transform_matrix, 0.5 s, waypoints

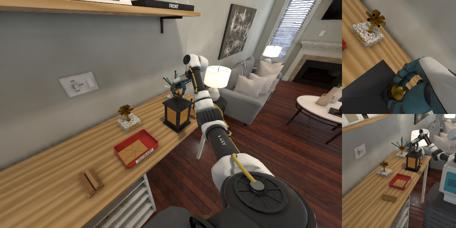R 566 -500 258, 0 0 -100, 90 43 0, 33, tips 15 23 124, 24 71 126, 6 71 125, -10 40 66, -21 40 59. Base. Head -37 38. Camera 65 -58 625, 62 -47 -62, -61 -80 0
matrix: -0.432 0.902 0.000 0.566 0.902 0.432 0.003 -0.500 0.003 0.001 -1.000 0.258; gripper: 0.033; thumb: 0.015 0.023 0.124; index: 0.024 0.071 0.126; middle: 0.006 0.071 0.125; ring: -0.010 0.040 0.066; little: -0.021 0.040 0.059
base: 0.000 0.000 0.000
head: -0.650 0.664

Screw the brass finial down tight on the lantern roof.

matrix: -0.431 0.902 -0.001 0.567 0.902 0.431 0.003 -0.501 0.003 0.000 -1.000 0.258; gripper: 0.022; thumb: 0.015 0.028 0.124; index: 0.024 0.065 0.126; middle: 0.006 0.066 0.125
